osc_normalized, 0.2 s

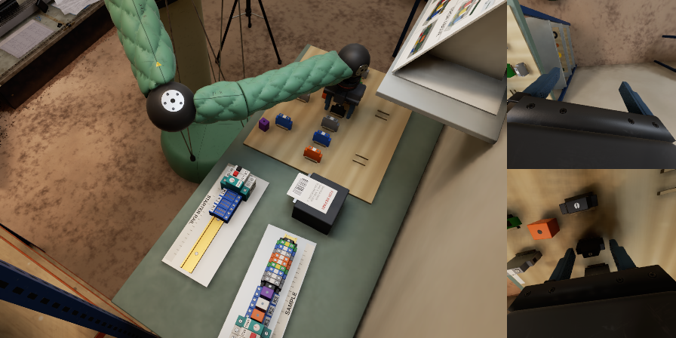R 700 79 35, 1 0 -100, 95 33 1, 64. L 498 548 253, 0 0 -100, 0 100 0, 110. Base. Camera 1075 -625 953, -37 34 -86, 67 74 0

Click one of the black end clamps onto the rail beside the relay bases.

[-0.001, -0.004, 0.000, -0.002, 0.002, 0.000, 0.30, 0.000, 0.000, 0.000, 0.000, 0.000, 0.000, -1.00, 0.000, 0.000, 0.000]
